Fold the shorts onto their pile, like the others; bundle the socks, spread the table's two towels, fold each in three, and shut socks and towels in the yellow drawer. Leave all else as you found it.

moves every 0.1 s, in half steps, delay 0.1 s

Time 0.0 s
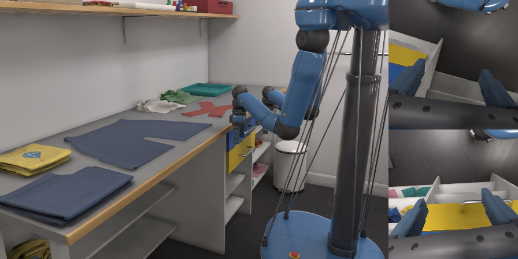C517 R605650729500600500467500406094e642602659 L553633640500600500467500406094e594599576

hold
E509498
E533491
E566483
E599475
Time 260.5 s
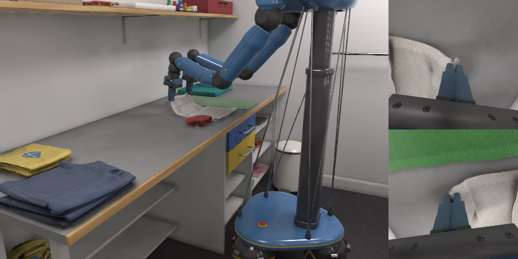C517 R490594758482598509587520456005e573563733 L467594711482598509413479544004e536563657

R536458482508500516500 L531458478508500516500
R539464481509500518500 L533464477508500516500
R543470479509500518500 L540470476508500516500
R544476476509500518500 L543476474509500518500
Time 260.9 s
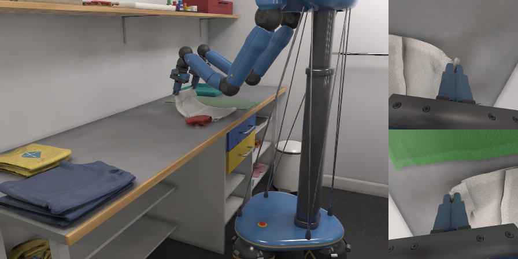C517 R498586754469594515584534458005e584570728 L474586706470594516416466542004e545570651

R546480475510500515500 L545480473507500519500
R548484474509500513500 L547484473506500517500
R548486476507500514500 L548488474507500514500
R548490476507500514500 L548490474507500514500
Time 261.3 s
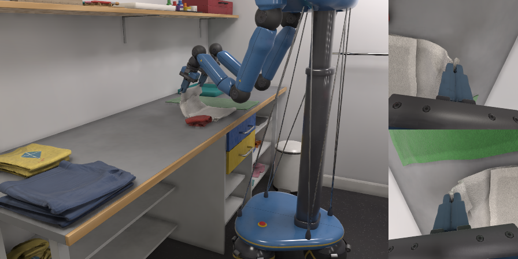C517 R509582748458588521579547460005e597576724 L485582700458588521421453540004e557576643

R549496473506500513500 L548496472506500513500
R551502473504500509500 L551502473504500509500
R551512473503500505500 L549512473
R548520476 L549520473501500502500
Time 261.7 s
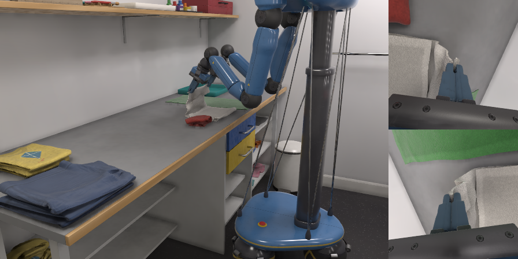C517 R520583742452584524575554462005e612580720 L496583694452584524425446538004e568580633

R546528475 L546528475
R544532476 L544532476
R545534478 L544536476
R543538479499500498500 L542536477499500498500
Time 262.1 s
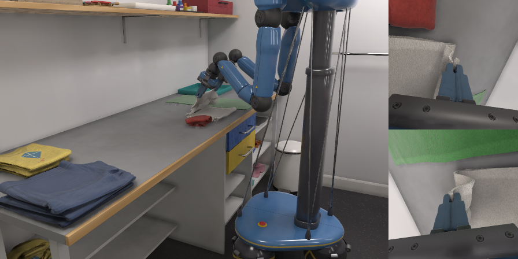C517 R530589736452584524576553462005e626582718 L506590689452584524425446538004e578582622

R541542480497500495500 L540542478497500495500
R538544481496500493500 L537546480496500493500
R534548483496500491500 L534548483496500491500
R532552484496500491500 L532550484496500491500
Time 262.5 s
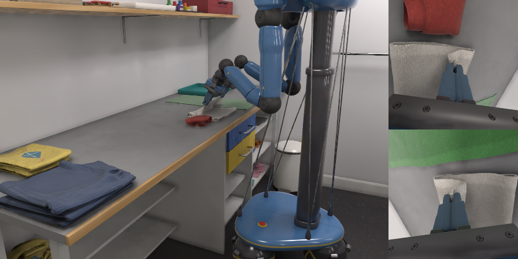C517 R538599732457587522578549461005e637581718 L514600684456587522422451539004e585581614

R532552484495500489500 L531552482495500489500
R531550485494500487500 L530552483493500486500
R525542488494500487500 L523542489494500487500
R519532493495500489500 L516530492496500491500
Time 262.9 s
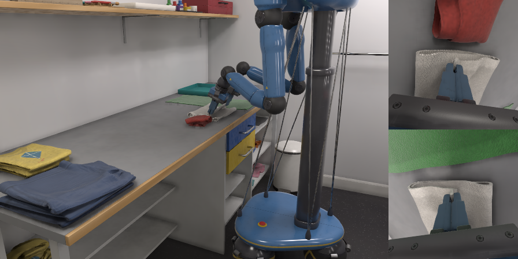C517 R545610729464592518582540459005e642580718 L520610681464591518418460541004e588580610

R508516498 L509516496497500495500
R502504499
hold
hold
R513500494496500491500 L506500495494500492500
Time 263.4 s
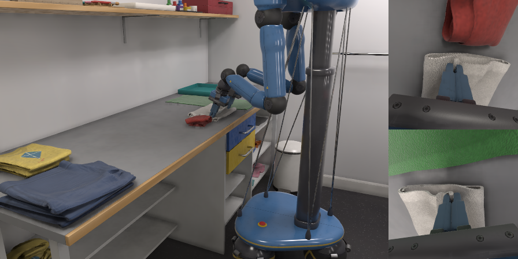C517 R546612728466593517583538458005e642580718 L521612681466592518417462542004e588580609

R522502489492500484500 L510502493489500483500
R517500494494500487500 L507502496
R506500499 L504500498497500495500
hold
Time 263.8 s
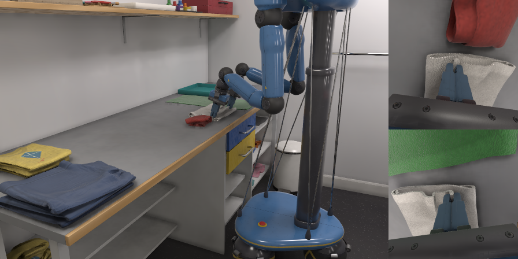C517 R549612727473595513585530457005e641581718 L523613680473595513415470543004e586581612

hold
R504500498500500496510 L504500498499500498510
R507500496499500494521 L507500496497500495522
R509498496496500493500 L511500495496500491500
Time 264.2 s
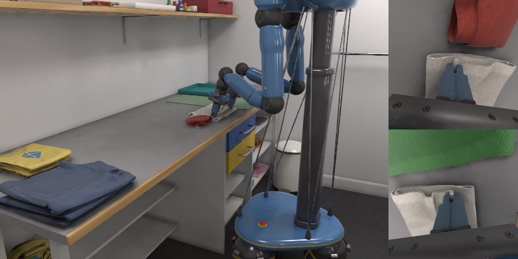C517 R549612726475596513586528457005e640581718 L524612680474596513415471543004e586581613

R515498495496500491529 L513500491496500491530
R518498491496500491500 L520500490496500493500
R523500489496500493500 L527500487496500493500
R529500486499500498500 L532500484498500496500
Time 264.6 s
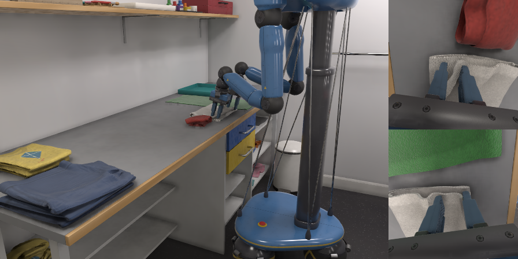C517 R553612725481598510587522456034e640581718 L527613678480597510413478544034e586581612

R532498484501500502500 L534498483501500502500
R534494483504500507500 L536494482504500507500
R531488485505500511503 L532486484505500511500
R523476489506500513500 L525476488506500513500
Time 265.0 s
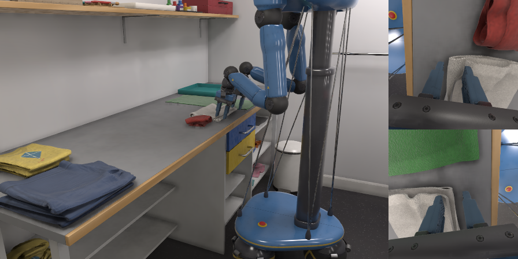C517 R560611721478597512587525457034e650579720 L535612674477597511414475544034e591579603

R514464493507500514500 L516466492507500514503
R503460496508500516500 L505460497508500516500
R496460500508500516500 L498458501509500518500
R495466503507500514500 L496464502507500514500
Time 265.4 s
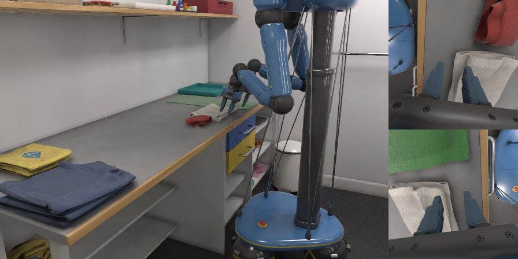C517 R562604720467593517583537458037e655577723 L537604672466593517417462542034e592577595

R495474503505500511500 L496474502504500509500
R496486502 L498488501503500505500
hold
hold
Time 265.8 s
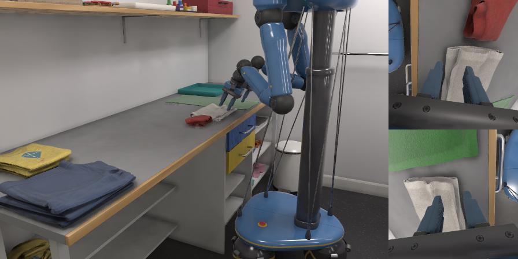C517 R561599721461590520580544460037e656577724 L537599673460590520420456541037e591576594

hold
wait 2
R500496500 L500494500
R500484500e503482501 L500482500e501484502
R500470500e504466500 L500470500e502468499
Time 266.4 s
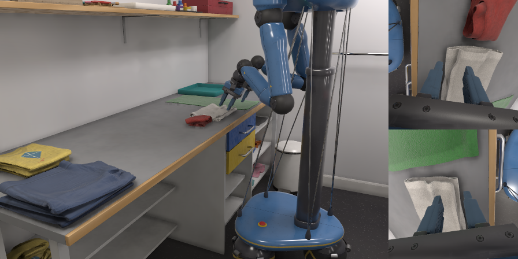C517 R561597721461590520580544460037e656575724 L537598673460590520420456541037e591575594

R500468500e504464500 L500470500e502464499
R502480499e503478501 L500480500e502478499
L500492500
hold
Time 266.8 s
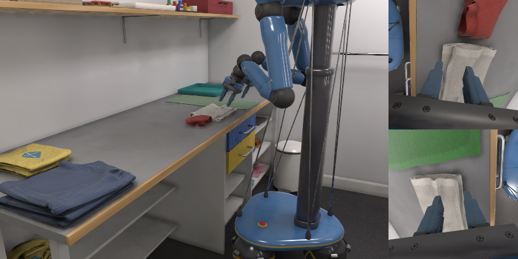C517 R561593720461590520580544460037e656570724 L537593673460590520420456541037e592570594

hold
hold
hold
B499499500
B497496500
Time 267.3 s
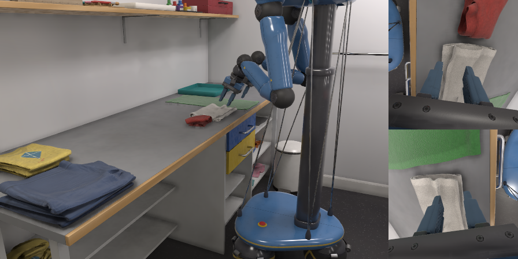C517 R561593720461590520580544460037e656570724 L537593673460590520420456541037e592570594

B494491500
B491485500
B487479500
B484475500
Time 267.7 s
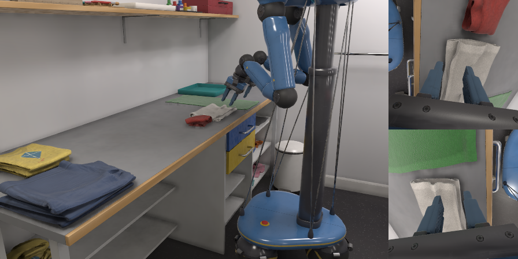C517 R567593724461590520581543460037e662570728 L543593676461590520420456540037e598570598

B481471500
B479468500
B477465500
B475462500
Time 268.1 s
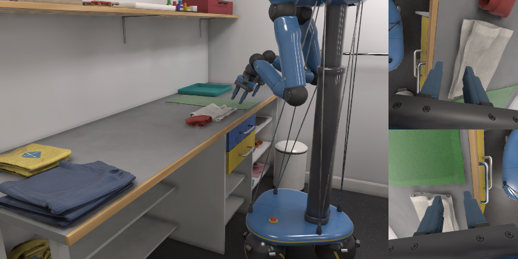C517 R580593731461590520580544460037e673570734 L555593684460590520420456541037e608570604

B474460500
B473459500
B473458499
B473458499
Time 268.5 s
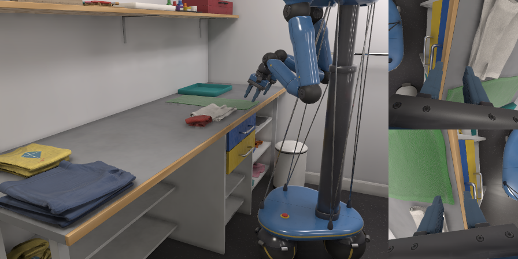C517 R601593744461590520580544460037e696570747 L576593696460590520420456541037e631570617

B474459500
B475461500
B476463500
B477466500
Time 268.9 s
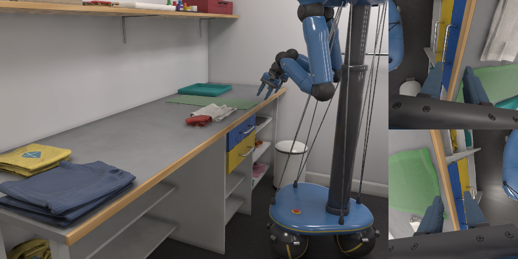C517 R619593754461590520580544459037e714570758 L594593707460590520420456541037e649570628

B480469500
B482472500
B485477500
B488482500
